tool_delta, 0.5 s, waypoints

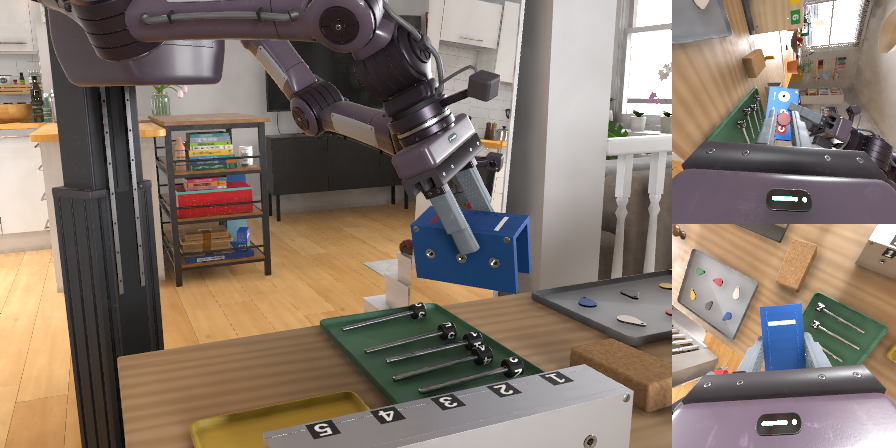R 155 159 691, 45 89 -2, -55 26 -80, 53. L 181 152 817, 17 20 -97, -13 -97 -22, 19. Camera 303, 0 21 98, 100 2 0

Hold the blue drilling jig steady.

R500499499500500500490 L482500518500500500481
